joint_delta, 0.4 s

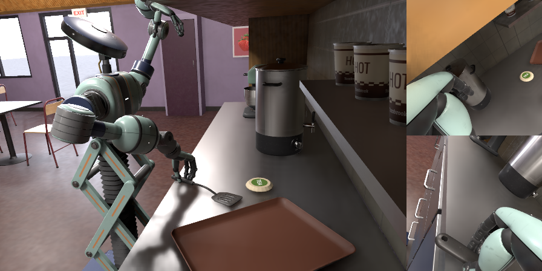R joints 107 64 -128 131 72 -32 12, 409 -177 919, 0 -1 -100, 50 86 -1, 19, tips 15 26 124, 21 59 126, 4 60 125, -12 57 122. L joints 160 32 -85 97 -59 107 -109, 300 97 1461, 0 0 -100, -100 0 0, 96, tips 15 12 123, 21 -106 124, 4 -106 125, -13 -107 122. Torso joints 418. Camera 718 -1185 1431, -20 93 -31, 98 20 -5

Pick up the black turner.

R473596549457801423035485t498514496i500490497m500499500r500498499 L501498500494500503497500 T498
